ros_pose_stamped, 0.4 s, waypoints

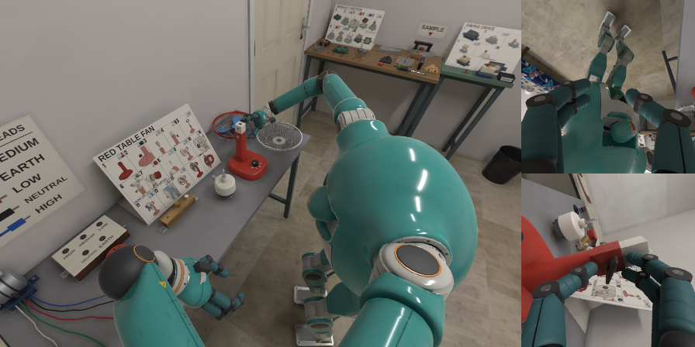R 416 -459 168, 51 86 -1, 20 -11 97, 34, tips 0 -23 144, 12 32 146, -12 25 146. L 383 220 258, -50 -24 -83, 51 -86 -6, 46, tips 0 32 145, 12 -31 147, -12 -31 147. Base. Camera 318 407 796, 2 -70 -71, -100 -5 2
right_pose: {position: {x: 0.4156, y: -0.4594, z: 0.1680}, orientation: {x: 0.266, y: 0.658, z: 0.696, w: 0.106}}
right_gripper: {position: 0.0342}
right_thumb: {thumb_x: 0.0000, thumb_y: -0.0227, thumb_z: 0.1444}
right_index: {index_x: 0.0115, index_y: 0.0319, index_z: 0.1464}
right_middle: {middle_x: -0.0115, middle_y: 0.0255, middle_z: 0.1461}
left_pose: {position: {x: 0.3835, y: 0.2198, z: 0.2579}, orientation: {x: 0.920, y: 0.262, z: -0.288, w: 0.048}}
left_gripper: {position: 0.0460}
left_thumb: {thumb_x: 0.0000, thumb_y: 0.0322, thumb_z: 0.1454}
left_index: {index_x: 0.0115, index_y: -0.0307, index_z: 0.1469}
left_middle: {middle_x: -0.0115, middle_y: -0.0312, middle_z: 0.1469}
base: {forward: 0.0000, left: 0.0000, turn_left: 0.000}

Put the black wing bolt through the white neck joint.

right_pose: {position: {x: 0.4145, y: -0.4595, z: 0.1687}, orientation: {x: 0.155, y: 0.687, z: 0.682, w: 0.197}}
right_gripper: {position: 0.0480}
right_thumb: {thumb_x: 0.0000, thumb_y: -0.0342, thumb_z: 0.1456}
right_index: {index_x: 0.0115, index_y: 0.0299, index_z: 0.1464}
right_middle: {middle_x: -0.0115, middle_y: 0.0303, middle_z: 0.1462}
left_pose: {position: {x: 0.3837, y: 0.2200, z: 0.2574}, orientation: {x: 0.917, y: 0.268, z: -0.291, w: 0.047}}
left_gripper: {position: 0.0465}
left_thumb: {thumb_x: 0.0000, thumb_y: 0.0327, thumb_z: 0.1453}
left_index: {index_x: 0.0115, index_y: -0.0312, index_z: 0.1468}
left_middle: {middle_x: -0.0115, middle_y: -0.0317, middle_z: 0.1468}
